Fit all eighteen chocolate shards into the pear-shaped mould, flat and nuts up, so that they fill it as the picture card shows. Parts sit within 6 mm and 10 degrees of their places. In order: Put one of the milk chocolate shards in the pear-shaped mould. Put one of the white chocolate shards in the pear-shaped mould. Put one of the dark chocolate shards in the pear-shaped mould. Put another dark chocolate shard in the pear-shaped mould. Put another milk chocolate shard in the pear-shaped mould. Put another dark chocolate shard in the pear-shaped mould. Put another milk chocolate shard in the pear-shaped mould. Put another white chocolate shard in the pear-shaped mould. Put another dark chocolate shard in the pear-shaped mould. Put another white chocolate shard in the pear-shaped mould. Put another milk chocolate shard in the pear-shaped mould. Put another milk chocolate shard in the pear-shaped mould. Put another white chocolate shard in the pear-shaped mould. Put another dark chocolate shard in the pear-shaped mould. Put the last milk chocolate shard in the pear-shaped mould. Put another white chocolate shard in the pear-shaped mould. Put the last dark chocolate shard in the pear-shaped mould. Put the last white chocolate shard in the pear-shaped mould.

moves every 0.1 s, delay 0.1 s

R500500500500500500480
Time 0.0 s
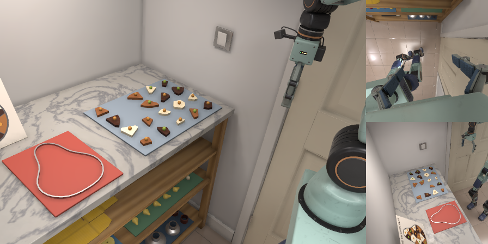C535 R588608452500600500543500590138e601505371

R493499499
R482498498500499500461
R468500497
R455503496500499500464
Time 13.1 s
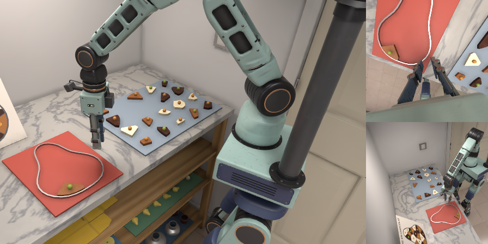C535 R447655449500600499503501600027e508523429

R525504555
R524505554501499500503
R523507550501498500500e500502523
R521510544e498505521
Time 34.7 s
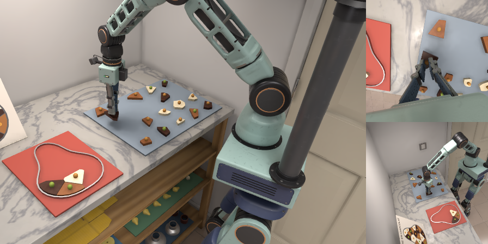C535 R447656492499600500526500596012e500532445

R495493441500514499500
R495495436500516499500
R494497434499517499500e506494459
R493499433499517500500
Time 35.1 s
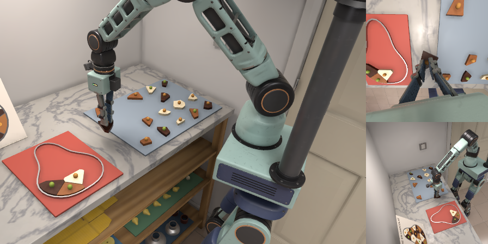C535 R445654465500600501548499588012e503528428

R494502433500517500500
R495505434500517500500
R495508439499516499500
R495510446499514499500
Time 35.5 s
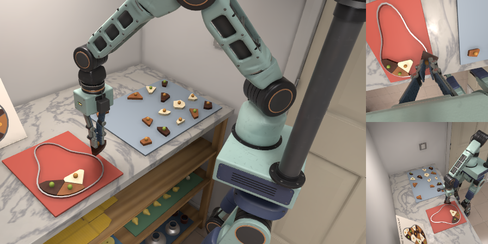C535 R443656437500600501568499573012e506528412

R496513458499511500500
R498517469499507501500e496511480
R499520484499504501500e493511488
R499520495e491510497
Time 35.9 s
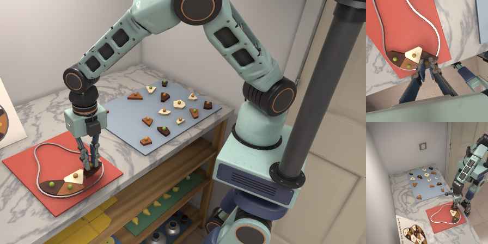C535 R442663423500600501576500565012e505533403

R500513500500500500500
R500505501
hold
hold
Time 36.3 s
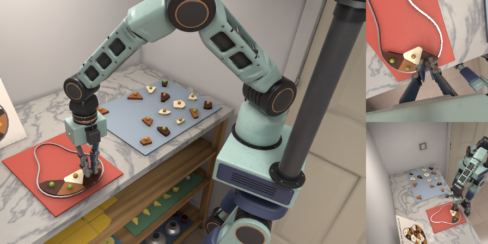C535 R442666423499600501576500565012e503535403

R500501500
R500503500500501500500
R499504500
R498503500
R499503500
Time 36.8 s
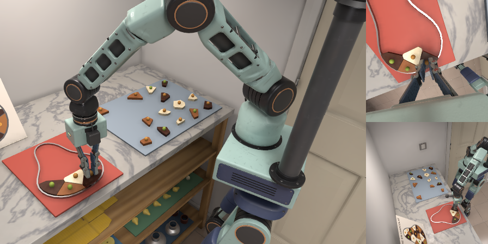C535 R442667423500600501577500564012e502536403

R500504499
R500505499
R500504499
hold
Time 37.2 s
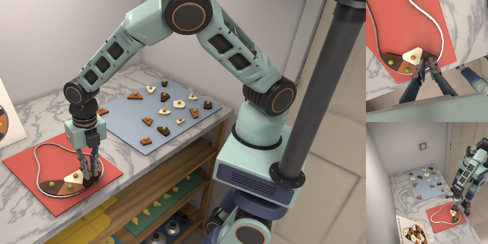C535 R442669423500600501577500564012e501537403

hold
R500500500500501500510
R500500500500501500508
hold
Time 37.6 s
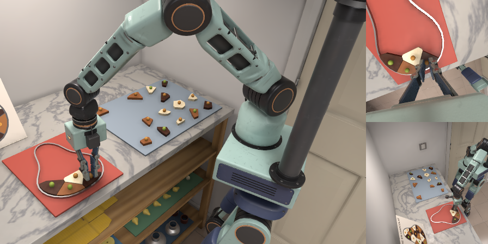C535 R442670423499600501578500563021e501537403

hold
R500499500
R500491500
R501482502500499500500
R502475511500498500500
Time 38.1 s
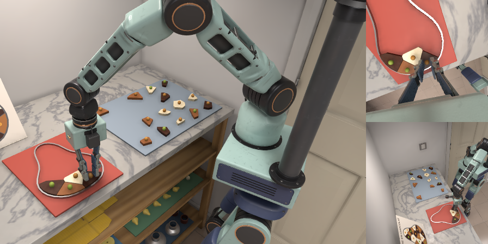C535 R442666423499600501577500564021e503534403

R504474523500496500503
R506481536500494500500
R508489546500492499504
R509493555500490499500
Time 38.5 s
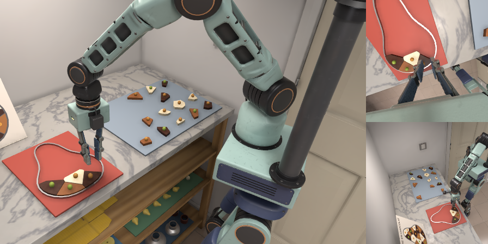C535 R443658434499600501573500569025e506529412

R511494560500489500500
R511495563500489500500
R511496564500489500500e496500533
R510497564500489500500e495503532
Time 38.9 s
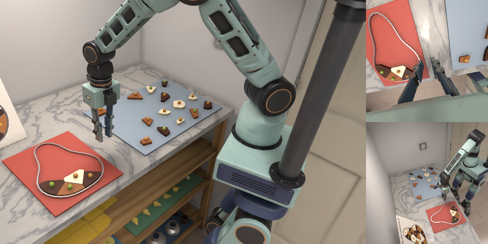C535 R448655461500600500560500580025e504527427

R511498562500489500503
R511499562501489500500
R511500562501489500500
R511501562501489500500
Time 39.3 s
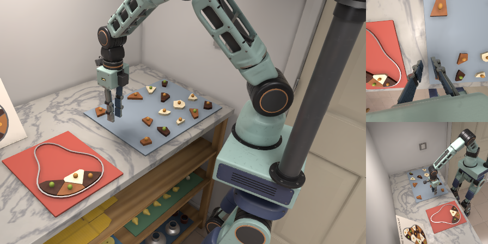C535 R452654488500600500546500589028e502530443

R511502563501489501500
R511503564501489501500
R512504564500489500500
R511505563500489500500
